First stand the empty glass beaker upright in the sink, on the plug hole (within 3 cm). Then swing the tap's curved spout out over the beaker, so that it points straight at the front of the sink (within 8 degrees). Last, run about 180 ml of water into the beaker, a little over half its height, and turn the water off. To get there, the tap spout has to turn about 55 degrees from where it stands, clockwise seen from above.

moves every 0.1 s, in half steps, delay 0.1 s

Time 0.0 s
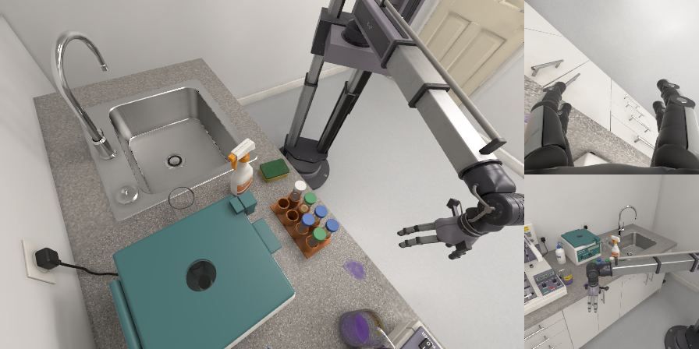C556 R647663305500600500598500479126t518426647i518574647m482574647r482426647e645602330

hold
R500494500
R500482500e500482500
R500464500e500466500
R500450500e500456500
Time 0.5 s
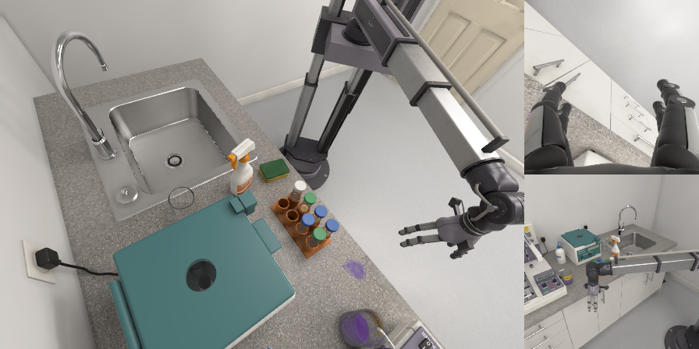C556 R647658305500600500598500479126t518426647i518574647m482574647r482426647e645598330

R500442500e500452500
R500442500e500454500
R500446500e500454500
R500458500e500458500
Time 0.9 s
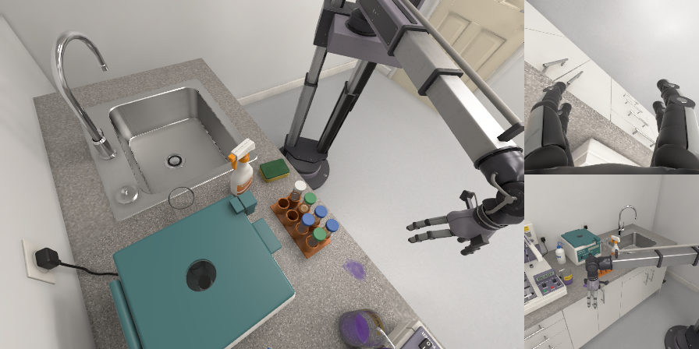C556 R647649305500600500598500479126t518426647i518574647m482574647r482426647e645588330

R500474500e500474500
hold
hold
R489502519t500502500i500498500m500498500r500502500
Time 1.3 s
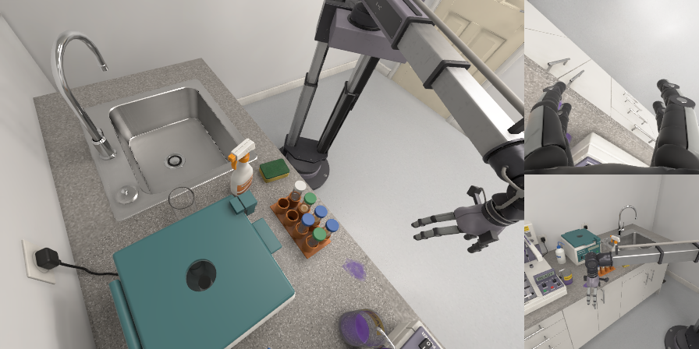C556 R647646306500600500598500479126t518426647i518574647m482574647r482426647e645584330

R475500540t500508500i500492500m500492500r500508500
R462500557t500512500i500488500m500488500r500512500
R452500567500500498500t500511500i500489500m500489500r500511500
R445500578t500508499i500491499m500491499r500509499
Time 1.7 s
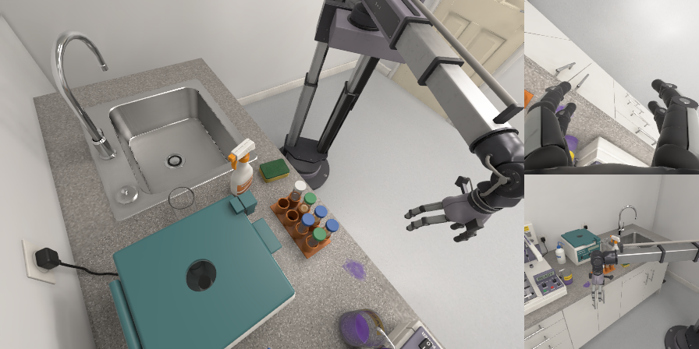C556 R638646318501600500598499479106t518439647i518561647m482561647r482439647e638584341

R436500585t500506500i500496500m500496500r500504500
R430500585500500498500t500501500i500500499m500500499r500500499
R429500581502500498500t500503502i500487501m500487501r500513501
R427500577502498500500t500497500i500499500m500499500r500501500
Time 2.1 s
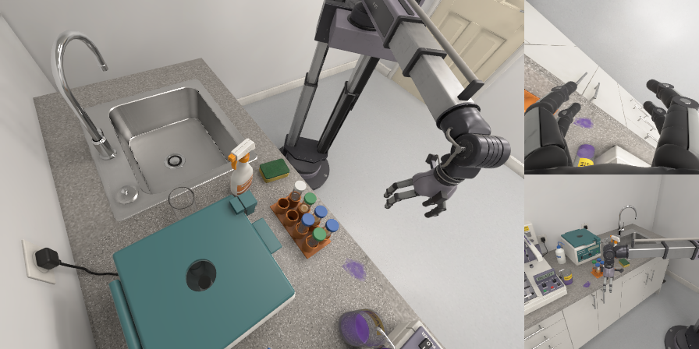C556 R625646334502600500598498479099t518442647i518557647m482557647r482443647e625584359

R425500575502498500500t500500499i500497500m500497500r500503500
R421500573502498500500t500501499i500505500m500505500r500495500
R417500572502498500500i500503500m500503500r500497500
R416500568502496500500t500501500
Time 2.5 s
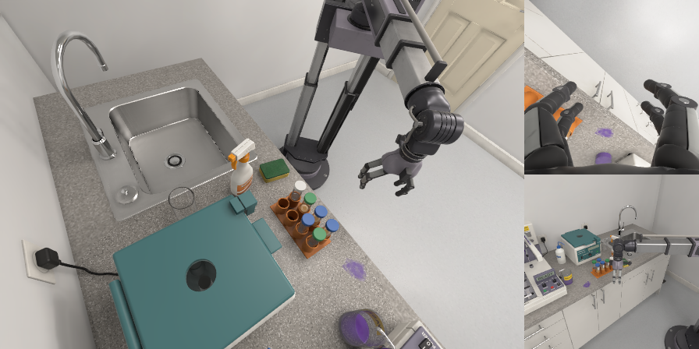C556 R606646351503600501598497481097t518443647i518556647m482556647r482444647e610584374

R416500564
R412500562500496500500
R410500562500496502500
R408500558502496502500
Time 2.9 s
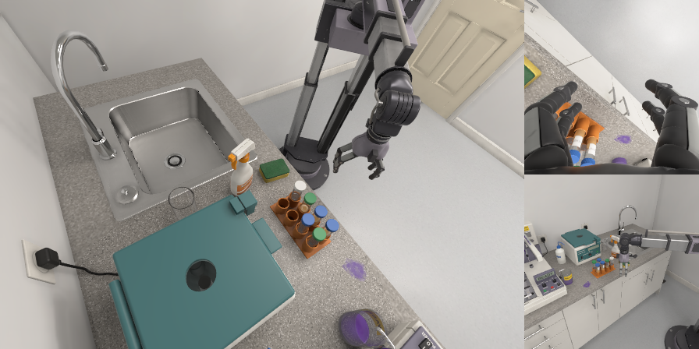C556 R590646363503600501599497484097t518443647i518557647m482556647r482444647e594584386

R407500554502496502500
R405500550502496502500
R405500548502496502500
R403500545500494502500
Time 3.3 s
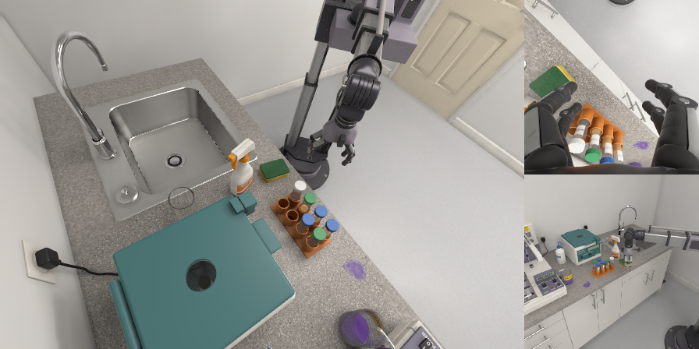C556 R570646374502600502599498487097t518443647i518557647m482557647r482444647e577584396

R401500543500494502500
R398500539500494502500
R398500535500494502500
R396500531500494502500
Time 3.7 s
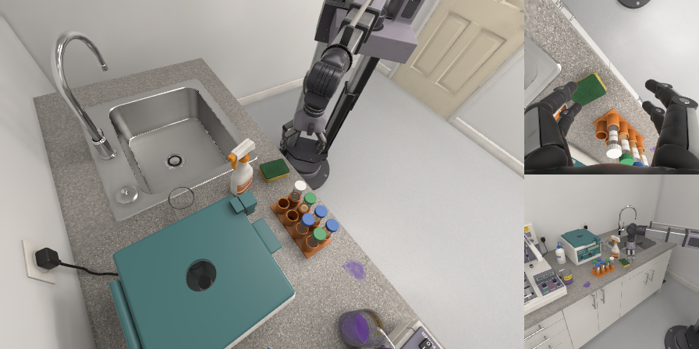C556 R548646382501600502600499491097t518443647i518557647m482557647r482444647e559584403

R396500527500494500500
R393500523500492500500
R393500519500492502500
R395500513500494502500
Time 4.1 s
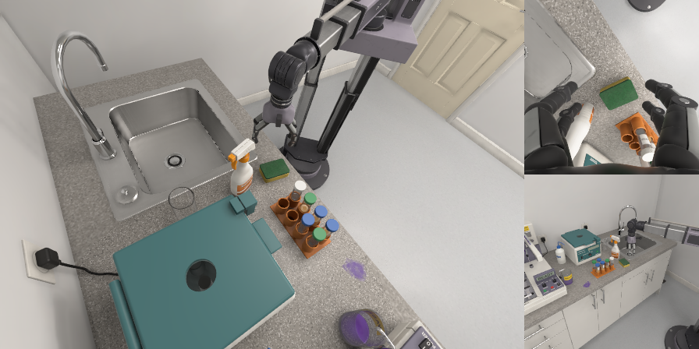C556 R525646387501600502600499497097t518443647i518557647m482557647r482444647e539584406

R392500507500494500500
R392500501500492500500
R392500497498492500500
R395500489498492500500
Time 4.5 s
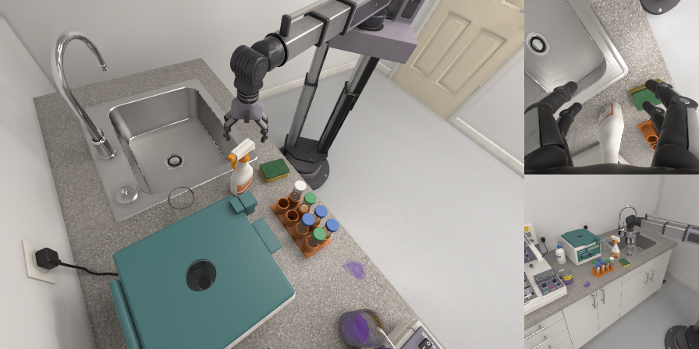C556 R502646387502600501600498502097t518443647i518557647m482557647r482444647e518584406

R397500483498492500500
R398500473498494500500
R399500465498494500500
R407500452500492500500
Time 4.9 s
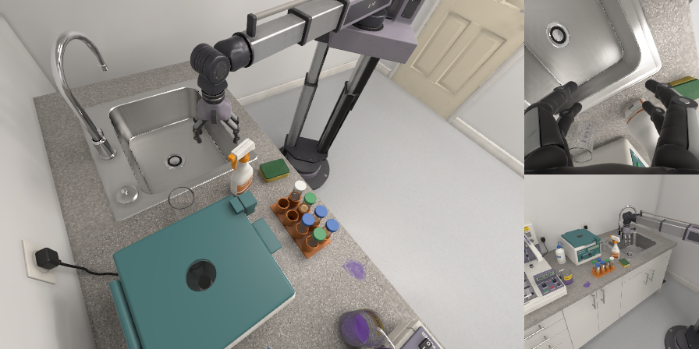C556 R478646381503600500600497508097t518443647i518557647m482557647r482444647e496584400

R412500440500494500500
R423500425498494498500
R434500416498494498500
R454500407500494500500
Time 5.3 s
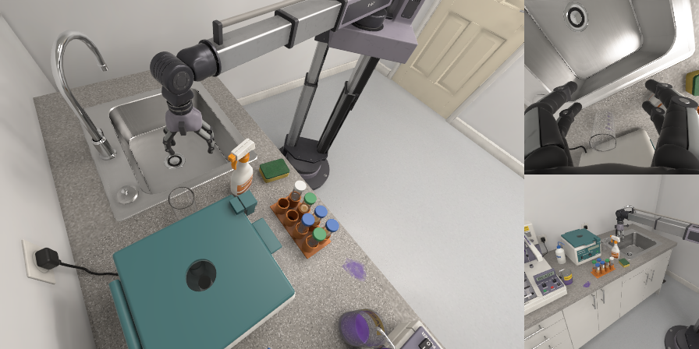C556 R462646364504600500599496513097t518443647i518557647m482557647r482444647e479584385

R469500398500496502500
R489500395500496502500
R503500398500496502500
R512500413500496504500
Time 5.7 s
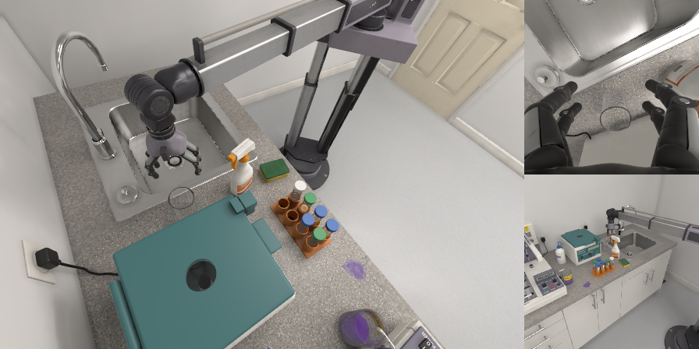C556 R460646345503600500599497515097t518443647i518557647m482557647r482444647e475584363

R517500427
R516500447498498504500
R513500461
R509500479
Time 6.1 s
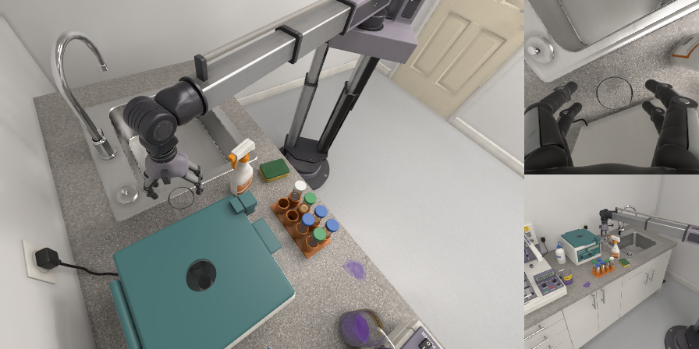C556 R464646333500600500599500517097t518443647i518557647m482557647r482444647e479584352

hold
hold
hold
R500504500
R500518500e502518500
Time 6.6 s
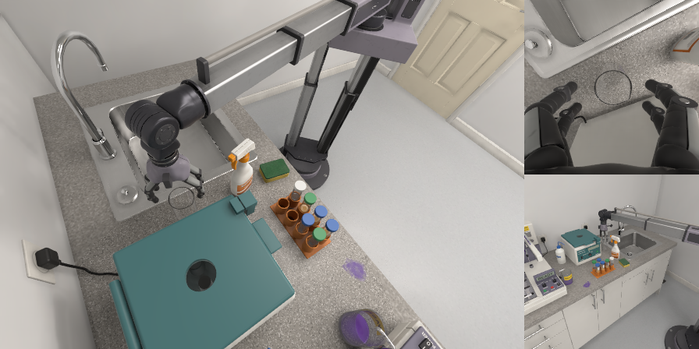C556 R464646332500600500599500517097t518443647i518557647m482557647r482444647e480585351

R500536500e502534500
R500550500e502544500
R500556500e502546500
R500558500e502544500
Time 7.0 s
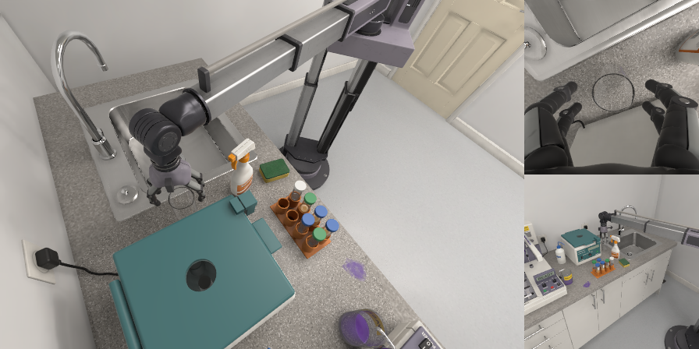C556 R464655332500600500599500517097t518443647i518557647m482557647r482444647e480593351

R500556500e502544500
R500546500e502544500
R500530500e500530500
hold
